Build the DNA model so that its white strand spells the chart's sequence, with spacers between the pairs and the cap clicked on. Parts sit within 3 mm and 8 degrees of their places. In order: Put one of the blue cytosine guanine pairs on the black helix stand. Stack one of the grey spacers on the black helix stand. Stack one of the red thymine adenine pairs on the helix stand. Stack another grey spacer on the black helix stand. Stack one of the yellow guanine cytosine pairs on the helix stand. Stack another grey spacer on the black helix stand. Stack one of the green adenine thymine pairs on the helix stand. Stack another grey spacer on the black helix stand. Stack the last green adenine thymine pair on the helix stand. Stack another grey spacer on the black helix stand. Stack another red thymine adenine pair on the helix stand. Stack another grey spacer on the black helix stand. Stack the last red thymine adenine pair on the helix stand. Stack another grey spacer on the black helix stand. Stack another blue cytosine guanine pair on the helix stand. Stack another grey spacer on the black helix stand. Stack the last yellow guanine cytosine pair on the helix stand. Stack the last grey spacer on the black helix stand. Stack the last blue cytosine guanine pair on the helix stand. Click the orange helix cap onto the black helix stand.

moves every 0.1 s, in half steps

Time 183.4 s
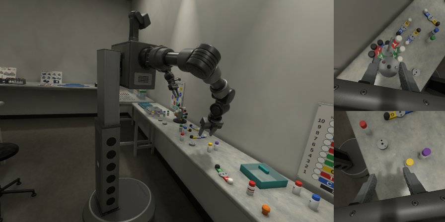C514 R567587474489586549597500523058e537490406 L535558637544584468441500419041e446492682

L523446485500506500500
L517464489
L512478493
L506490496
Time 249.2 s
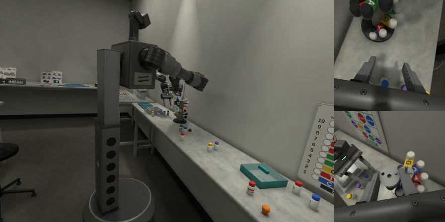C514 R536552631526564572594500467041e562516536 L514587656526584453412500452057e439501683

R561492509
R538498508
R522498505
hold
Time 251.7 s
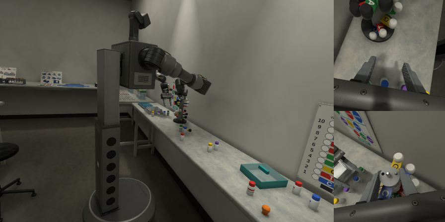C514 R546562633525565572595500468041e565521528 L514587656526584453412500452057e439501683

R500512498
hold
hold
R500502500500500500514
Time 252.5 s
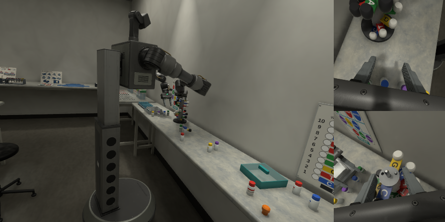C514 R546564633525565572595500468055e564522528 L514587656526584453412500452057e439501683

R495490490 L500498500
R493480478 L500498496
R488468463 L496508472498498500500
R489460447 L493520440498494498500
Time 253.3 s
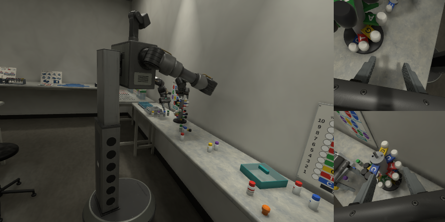C514 R548557610526565572594500466058e571519515 L513595634533582453418500443057e436510682

R552518383494518502500 L512536385494480494500
R552522383494524502500e528468424 L518536385492482494500
R554524383492530502500e531434444 L530532388494482494500
R554526383490536505500e532404466 L542528392494482494500
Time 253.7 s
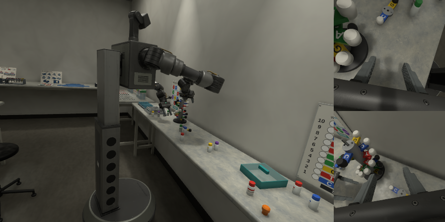C514 R557561588536568564587500451058e576514500 L517602612542578454426500433057e439521677

R554526383490540507500e527394484 L556520399496480496500
R553528381490540507500e519394489 L569518406496480496500
R555528379490540509500e513398485 L583512413496480494500
R553528377490540509500e509406483 L592508423496482494500
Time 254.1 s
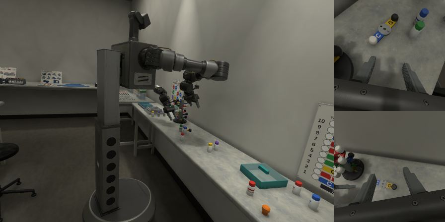C514 R567566566547573550572501431058e581495496 L531605595550576457435500424057e452531667

R553528375490542509500e505416484 L597508435496486496500
R549524377490542509500e502436472 L597506447498490496500
R547526377491540511500e501466448 L586512459e565510438
R545526375493540510500e500486422 L573512472
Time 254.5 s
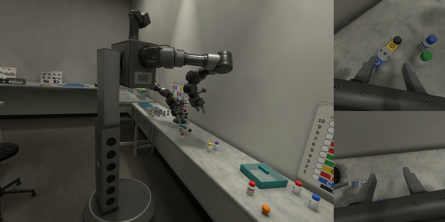C514 R576570542553578533552500414058e582483489 L549607585553574459439500420057e465535654

R543528375495540510500 L547512485
R541522378494540508500 L528504494
R537524378494540508500 L510504499
R533522378497540510500
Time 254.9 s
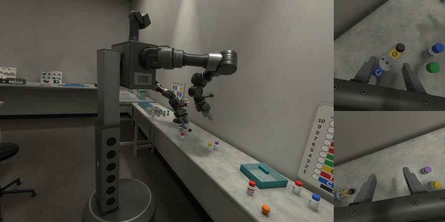C514 R583575519555582516528500404058e580484471 L554608583553574459439500420057e471536650

R533522376497540510500
R533522374499540510500
R531524374499540510500
R531522374499540510500
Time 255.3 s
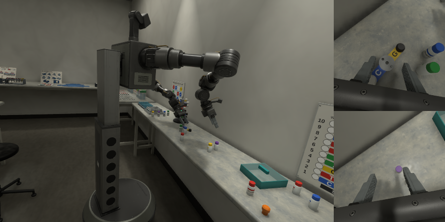C514 R590580495551586501501500400058e573487447 L554608583553574459439500420057e471536650

R529520378501540510500e438516395
R529518378501540510500e439514403
R529520376501542510500
R529520376503540510500
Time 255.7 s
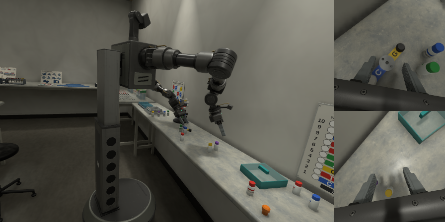C514 R595583472544589489475500403058e561489428 L554608583553574459439500420057e471536650

R529520380502534508500
R528518388502526506500
R527514406502518504500
R524510425500512502500
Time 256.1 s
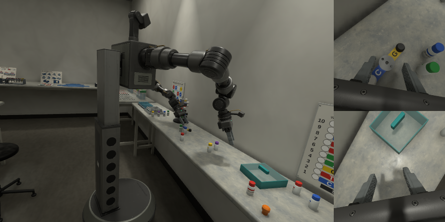C514 R600587451537591484459500409058e551490417 L554608583553574459439500420057e471536650

R519508447
R512504467
R505502486500500500500
hold
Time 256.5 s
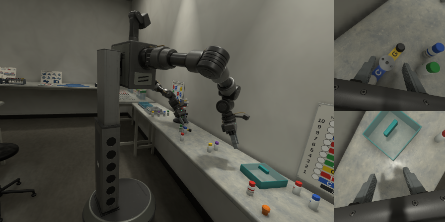C514 R603588446537591483458500409058e548490414 L554608583553574459439500420057e471536650

hold
hold
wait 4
L506506498
L512514493
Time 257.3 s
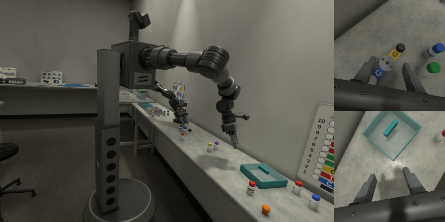C514 R603588446537591483458500409058e548490414 L554609583553574459439500420057e471536649

L516524491
L516528491
L510528491
L506524496
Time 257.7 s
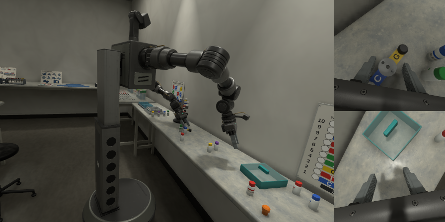C514 R603588446537591483458500409058e548490414 L557614581553574459439500421057e473538645

L502518500
L500512502
R500500502
L500506502
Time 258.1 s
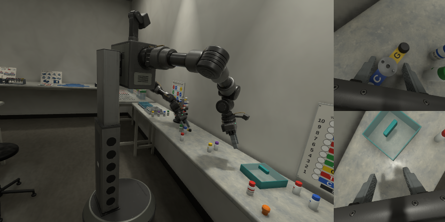C514 R602588446537591483458500409058e548490414 L557616581553574459439500421057e473540643

hold
L500502500500500500478
L500500502
hold
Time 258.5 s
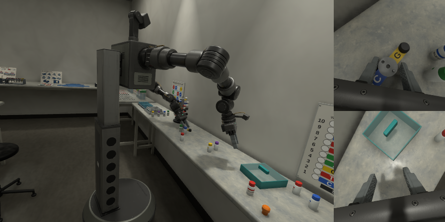C514 R602588446537591483458500409058e548490414 L557616581553574459439500421041e473540643

hold
hold
hold
L502500502500500500495
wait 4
L500488502
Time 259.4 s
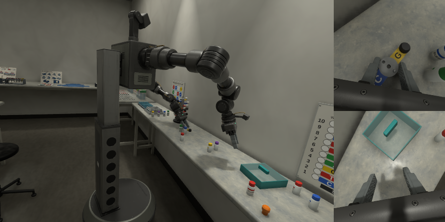C514 R602588446537591483458500409058e548490414 L557616581553574459439500421041e473540643

L500470502
L500440502
L500414502
L502392506
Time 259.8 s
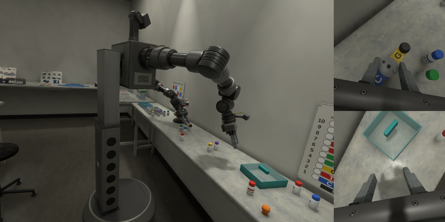C514 R603588446537591483458500409058e548490414 L557604582554574460440500420041e473535648

L501382510500502500500
L501378514500508502500
L501378522500514502500
L502380530500522502500
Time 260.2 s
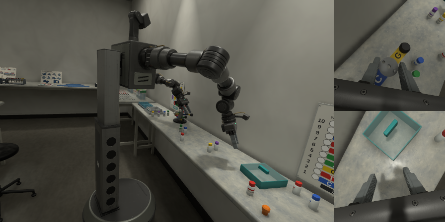C514 R603588446537591483458500409058e548490414 L557581585551575457435500424041e476521655

L498384540502528502500
L495392552502534502500
L494398564502538502500
L488408579500540502500
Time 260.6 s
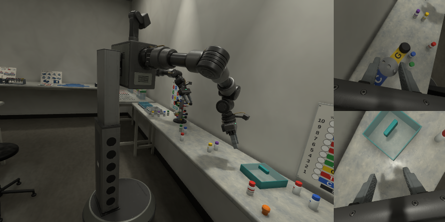C514 R603588446537591483458500409058e548490414 L557561596540576448420501440041e476504662

L481418587498542502500
L469432596498542500500
L459446598498542498500
L455470599498534498500
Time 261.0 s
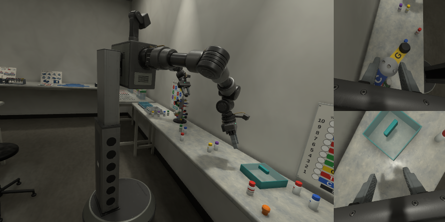C514 R603588446537591483458500409058e548490414 L551548614524575438407500464041e472490667

L459490592498524500500
L470510578
L483520561
L492522540
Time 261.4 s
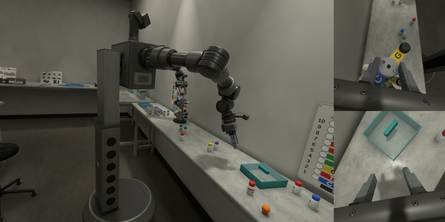C514 R603588446537591483458500409058e548490414 L545550628520574436404500471041e469486670

L497516526
hold
hold
hold
hold
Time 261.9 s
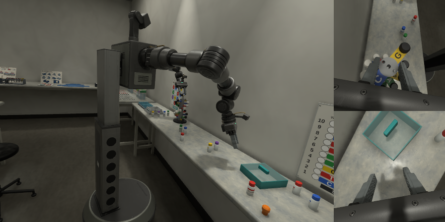C514 R603588446537591483458500409058e548490414 L545551630520574436404500471041e468486670

L500502500498500500500
L498506500
L498510500498500498500
L500514500
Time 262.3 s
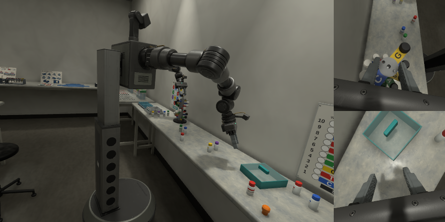C514 R603588446537591483458500409058e548490414 L545553630520574435404500471041e468487670

L500516500
L500518500
L500512500
L500506500
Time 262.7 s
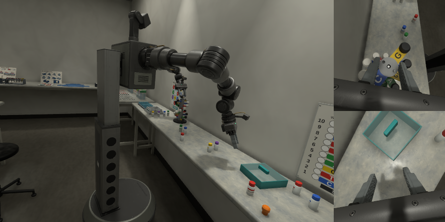C514 R603588446537591483458500409058e548490414 L545556630520574435404500471041e468489670

hold
hold
L498506500
L498512500
L500518500
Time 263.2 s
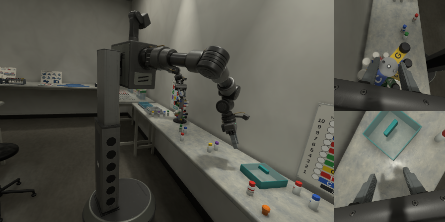C514 R603588446537591483458500409058e548490414 L545557630520574435404500470041e468490670

L500518500
L500516500
L500512500
L500508500
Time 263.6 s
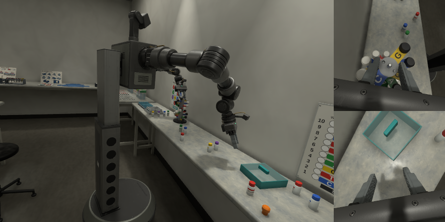C514 R603588446537591483458500409058e548490414 L545560630520573435404500471041e469492670

hold
hold
L498502500500500502514
hold
hold
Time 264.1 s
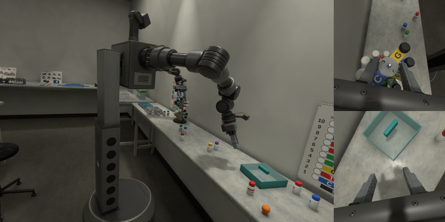C514 R603588446537591483458500409058e548490414 L545560630520574435404500471053e469492669

L500502500
hold
hold
R502500494 L498494506
R503500482 L495486512
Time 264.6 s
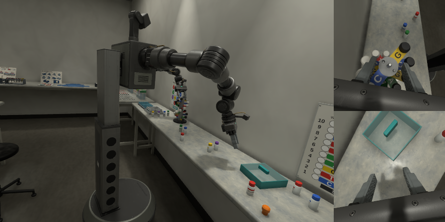C514 R603588445537591483458500409058e548490414 L545560630520574435404500471055e469492669

R506504460 L491470527
R508508433 L484456539
R509514409500500500495 L467452550
R510520389 L443462555
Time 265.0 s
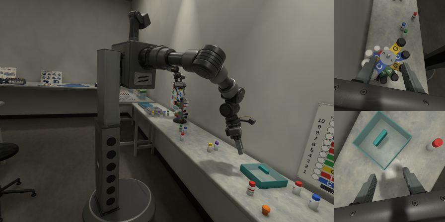C514 R605590432537591483458500409053e543490410 L541552638520574435404500470055e466486672

R510522383500500500495e454504470 L421486556500500500503
R508520383500500498495 L409512557
R508520383 L407540555
R507520379500500500494 L415562551
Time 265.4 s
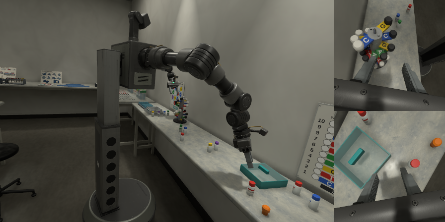C514 R606594409537591483458500409042e535491405 L524555649520574436405500470058e451486680

R507520381 L432568542
R505520382 L448566533
R498526384e521496511 L465552522
R488534391e531500518 L477538513
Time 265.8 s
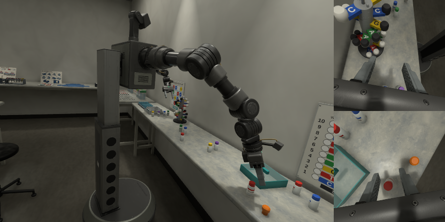C514 R607599387537592483458500409042e536490406 L515567654520574435404500471058e443492683

R481540407e535510524 L486520507
R478542427 L494510502
R481534451
R484524469
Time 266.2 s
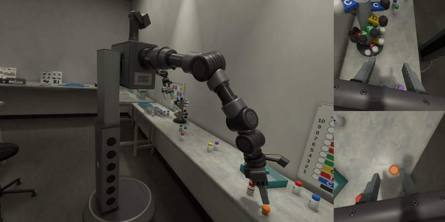C514 R603606374537592483458500409042e543494411 L514569655520574435404500470058e442493683

R489514483
R494506492
hold
hold
R504506498
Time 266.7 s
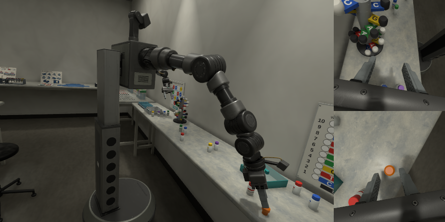C514 R602607372537591483458500409042e544496412 L514569655520574435404500470058e442493683

R510514495
R512524493
R512530491
R508530494e509544518
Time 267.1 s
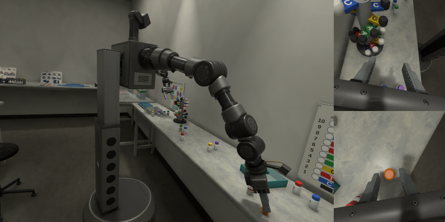C514 R604611371537591483458500409042e548501415 L514569655520574435404500470058e442493683

R504526498
R500516498 L498500500
R498512500500500500460
R500506502500500500460
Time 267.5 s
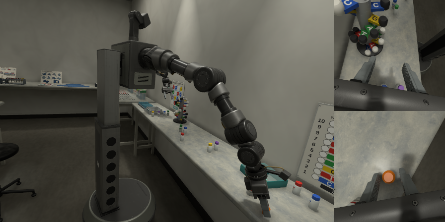C514 R604615371537591483458500409042e548507417 L514569655520574435404500470058e442493683

R500502502500500500460
R502500502500500500472
hold
hold
hold
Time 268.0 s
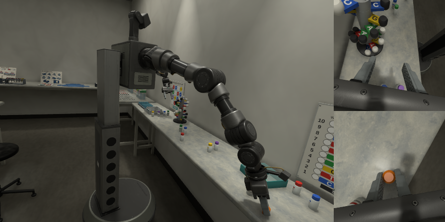C514 R604615371537592483458500409025e548507417 L514569655520574435404500470058e442493683

hold
hold
R498486500e491482486
R498472502e485462479
R498448508
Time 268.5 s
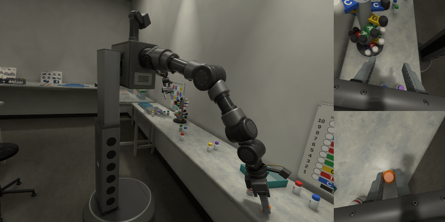C514 R604612371537592483458500409025e547504415 L514569655520574435404500470058e442493683

R497436526
R495428556
R491430587500496500500
R488438607500492500500
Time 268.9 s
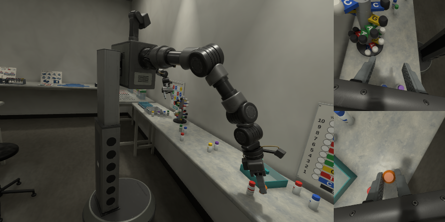C514 R603599383537591483459500409025e540489408 L514569655520574435404500470058e442493683

R486446615500488500500
R487456619500484500500
R487462619502482500500
R485468623502478502500e481486491
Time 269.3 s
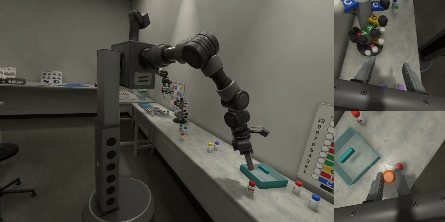C514 R600590405539591487469500405025e533481404 L514569655520574435404500470058e442493683

R485470623502476502500e490496495
R483472625500474500500
R483474623500474500500
R483476625500474500500
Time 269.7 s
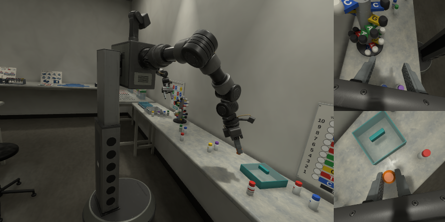C514 R597585429540591494485500401025e531480403 L514569655520574435404500470058e442493683

R483478625500474500500
R481478625500476500500
R481478623502476500500
R479478623502476502500
